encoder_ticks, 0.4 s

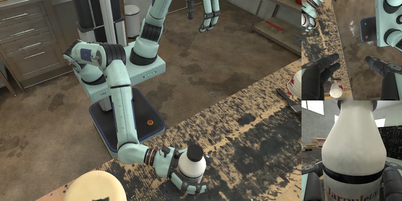R joints -22 64 -45 82 115 83 -72, 893 -74 103, 77 64 0, 64 -77 0, 78, tips 0 -54 177, 15 47 178, -15 47 178. L joints -33 22 -6 50 -84 156 -53, 508 161 424, 0 0 -100, -99 11 0, 73, tips 0 50 177, 15 -46 178, -15 -46 178. Torso joints 394. Camera 1073 -386 835, -57 34 -75, 52 85 -2
1797,2775,1538,2982,3352,2989,1228,78,0,-54,177,15,47,178,-15,47,178,1676,2301,1978,2619,1091,3824,1448,73,0,50,177,15,-46,178,-15,-46,178,394

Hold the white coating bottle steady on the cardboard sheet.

1796,2775,1538,2983,3352,2990,1227,63,0,-46,177,15,39,178,-15,39,178,1680,2300,1986,2621,1088,3824,1152,74,0,49,177,15,-47,178,-15,-47,178,394
